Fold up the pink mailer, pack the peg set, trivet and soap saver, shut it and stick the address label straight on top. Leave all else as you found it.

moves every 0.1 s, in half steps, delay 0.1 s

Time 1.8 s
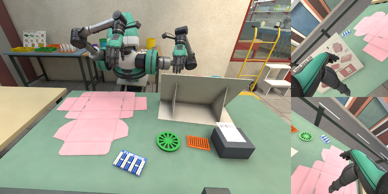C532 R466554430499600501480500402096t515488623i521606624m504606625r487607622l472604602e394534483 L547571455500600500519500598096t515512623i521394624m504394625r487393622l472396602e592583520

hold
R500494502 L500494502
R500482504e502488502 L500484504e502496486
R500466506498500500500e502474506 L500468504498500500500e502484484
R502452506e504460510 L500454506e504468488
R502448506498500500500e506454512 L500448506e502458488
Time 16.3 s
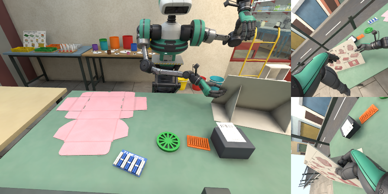C532 R615591419599500483485550415000t515540624i521553625m504553625r487553621l473552609e506587504 L642529471500600500507500600096t515512623i521394624m504394625r487393622l472396602e680541539

B500522500
B500515500
B500509500
hold
hold
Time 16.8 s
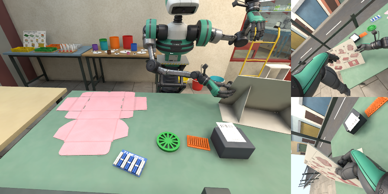C532 R625591418599500483485550415000t515540624i521553625m504553625r487553621l473552609e517587503 L652529470500600500507500600096t515512623i521394624m504394625r487393622l472396602e690541538

hold
Rt500507498i500497499m500498499r500499500
Rt500499500i500499500m500499500r500499500
Ri500501500m500501500r500501500l500501500
Rt500499500i500502500m500502500r500502500l500502500
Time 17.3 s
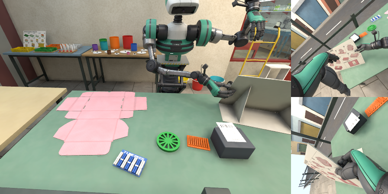C532 R625591418599500483485550415000t515539624i521554625m504554625r487553621l473552609e517587503 L652528470500600500507500600096t515512623i521394624m504394625r487393622l472396602e690541538

Rt500499500i500503500m500503500r500503500l500503500
Rt500498500i500503500m500503500r500504500l500504500
Rt500492500i500508500m500509500r500509500l500508500
Rt501487500i500513500m500513500r500512500l500515500
Rt501483500i500517500m500517500r500515500l499515501
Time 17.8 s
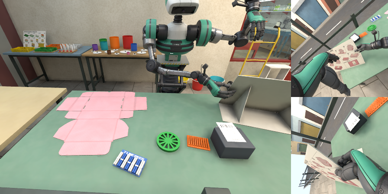C532 R625590418599500483485550415009t514535624i521559625m504559625r487559621l473557609e517586503 L652528470500600500507500600096t515512623i521394624m504394625r487393622l472396602e690541538

Rt500483500i500517500m500515500r500516500l499518501
Rt500489500m500511500r500512500l499514500
Rl500509499
Rm500502500
hold
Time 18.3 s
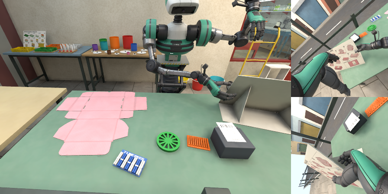C532 R625590418599500483485550415051t515514625i521580625m504580625r487580621l472582610e517586503 L652528470500600500507500600096t515512623i521394624m504394625r487393622l472396602e690541538

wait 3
R498500500
R496500501
R494498501
R488498502
R479498505
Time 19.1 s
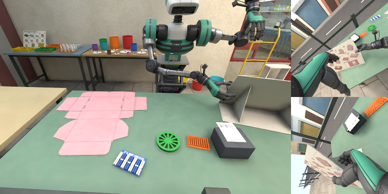C532 R624590418599500483485550415052t515513624i521580625m504580625r487580621l472583609e516587503 L652528470500600500507500600096t515512623i521394624m504394625r487393622l472396602e690541538

R467500508
R454500510
R442500510
R434498513
R446498511
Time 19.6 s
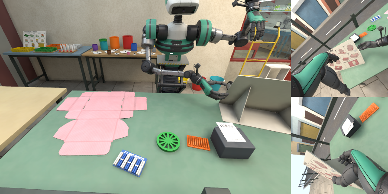C532 R613591420598500483485550415052t515513624i521580625m504580625r487580621l472583609e507589505 L652528470500600500507500600096t515512623i521394624m504394625r487393622l472396602e690541538

R471500506
hold
hold
hold
hold
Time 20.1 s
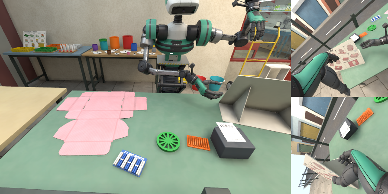C532 R607591421599500483485550415052t515513624i521580625m504580625r487580621l472583609e500590506 L652528470500600500507500600096t515512623i521394624m504394625r487393622l472396602e690541538

hold
B500497500
B500491501
B499482502
B499475502
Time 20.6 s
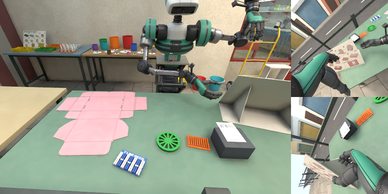C532 R606591421599500483485550415052t515513624i521580625m504580625r487580621l472583609e499590506 L651529470500600500507500600096t515512623i521394624m504394625r487393622l472396602e689541539

B499468502
B499461503
B498455504
B498449505
B499444505
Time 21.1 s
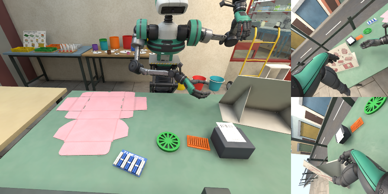C532 R588591423599500484486550415052t515513624i521580625m504580625r487580621l472583609e482590508 L632529473500600500505500600096t515512623i521394624m504394625r487393622l472396602e672541542

B499440505
B498437505
B498433506
B498431506
B498430506
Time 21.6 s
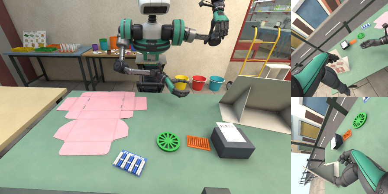C532 R559591427599500486488550414052t515513624i521580625m504580625r487580621l472583609e452590509 L602529477500600500504500600096t515512623i521394624m504394625r487393622l472396602e641541546

B498430506
B498430506
B498432506
B498434506
B498437506
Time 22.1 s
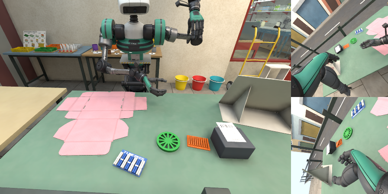C532 R526590430599500488490550414052t515513624i521580625m504580625r487580621l472583609e418590510 L568528481500600500501500600096t515512623i521394624m504394625r487393622l472396602e606541551

B498440505
B498445504
B499450504
B499456504
B499462503
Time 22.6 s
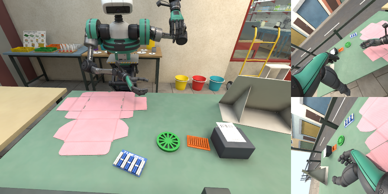C532 R500590432599500490491550414052t515513624i521580625m504580625r487580621l472583609e389590510 L541528484500600500500500600096t515512623i521394624m504394625r487393622l472396602e577541555

B499470502
B499477502
B499484502
B499491501
hold
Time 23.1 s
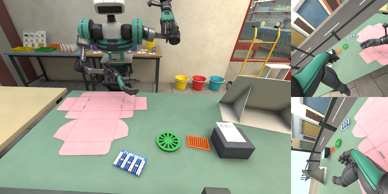C532 R488590433600500491492550414052t515513624i521580625m504580625r487580621l472583609e375590510 L529528485500600500499500600096t515512623i521394624m504394625r487393622l472396602e562541556

hold
hold
hold
hold
E498503
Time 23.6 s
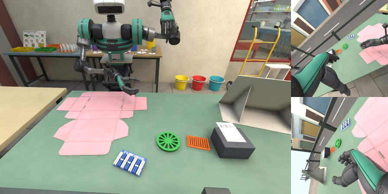C532 R488591433600500491492550414052t515513624i521580625m504580625r487580621l472583609e374590510 L529528485500600500499500600096t515512623i521394624m504394625r487393622l472396602e561541557

E485519
E466543
E452561
E453560
hold
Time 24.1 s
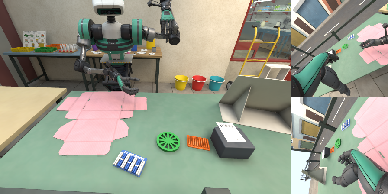C532 R488591433600500491492550414052t515513624i521580625m504580625r487580621l472583609e374590510 L529528485500600500499500600096t515512623i521394624m504394625r487393622l472396602e561541557

hold
hold
hold
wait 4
R500498502502500498500
R500496502504500496500
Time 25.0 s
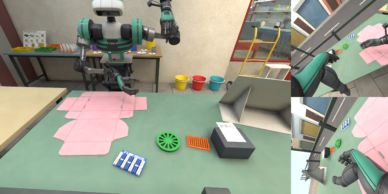C532 R488591433600500491492550414052t515513624i521580625m504580625r487580621l472583609e374590510 L529528485500600500499500600096t515512623i521394624m504394625r487393622l472396602e561541557

R500494502506498492500
R502490504508498490500
R502486506510498486500
R502482508514496482500
R500480508518496478500e496502502
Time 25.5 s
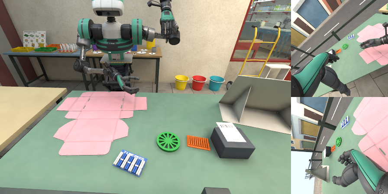C532 R489588434599493491497555417052t515513624i521580625m504580625r487580621l472583609e374590510 L529528485500600500499500600096t515512623i521394624m504394625r487393622l472396602e561541557

R500474508520496476500e498502504
R498470508522496472500e496502504
R496464506524496468500e494500500
R494462504528496466500e492500500
R490458502530496462500e492500500
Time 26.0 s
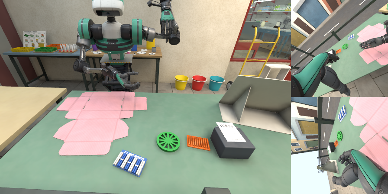C532 R488581436596472492514569429052t515513624i521580625m504580625r487580621l472583609e373590511 L529528485500600500499500600096t515512623i521394624m504394625r487393622l472396602e561541557

R486454500532496460500e492500502
R482452498534496456500e490500502
R476448494536496454500e490500502
R472450488538498452500e490500502
R466450484540498452500e490500502
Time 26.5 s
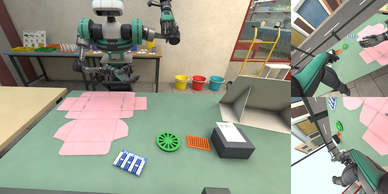C532 R484568435581444482543577452052t515513624i521580625m504580625r487580621l472583609e371590511 L529528485500600500499500600096t515512623i521394624m504394625r487393622l472396602e561541557

R462450480542500450500e488500502
R456454478544500448500e488500502
R452458474546500446500e490502504
R448464470548500446500e492502506
R448470466550500446500e492502506
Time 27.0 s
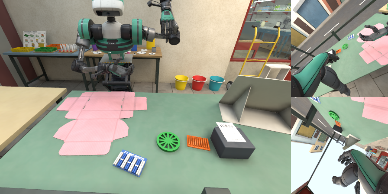C532 R473555428551426456575563480052t515513624i521580625m504580625r487580621l472583609e368590511 L529528485500600500499500600096t515512623i521394624m504394625r487393622l472396602e561541557

R446478464552500448500e492502506
R446488464556500448500e492504506
R448496466556498448500
R452502468556496450500
R456504472554496452500e490500502
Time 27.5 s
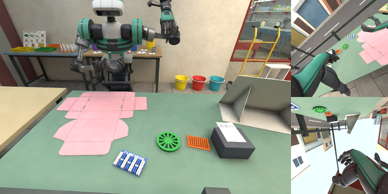C532 R458551418520440422596527503052t515513624i521580625m504580625r487580621l472583609e365590512 L529529485500600500499500600096t515512623i521394624m504394625r487393622l472396602e561541557

R462500476552496456500e490498500
R470500480550494460500e490496498
R474496484548490464500e486490492
R480498490546488466500e484488492
R486500496546486468500e484488492
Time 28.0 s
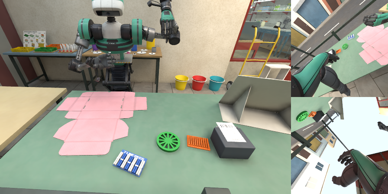C532 R448552411508476403598486512052t515513624i521580625m504580625r487580621l472583609e361589512 L529528485500600500499500600096t515512623i521394624m504394625r487393622l472396602e561541557

R486506498548486472500e484488494
R474528492554492478500e478490496
R452558486564498488500e472490500
R438584490572498496500e468490504
R434586504572496500500e468490506
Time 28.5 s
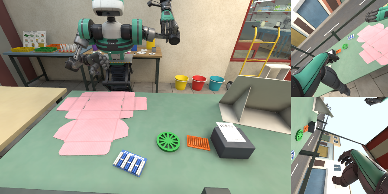C532 R442560408515520403592461506052t515513625i521580625m504580625r487580621l472583609e356586510 L529529485500600500499500600096t515512623i521394624m504394625r487393622l472396602e561541557

R438578520570492502500e468490506
R446564536566488500500e472490506
R450552546562486500500e472488506
R448550548558488502500e474488504
R440550542556494504500e476488504
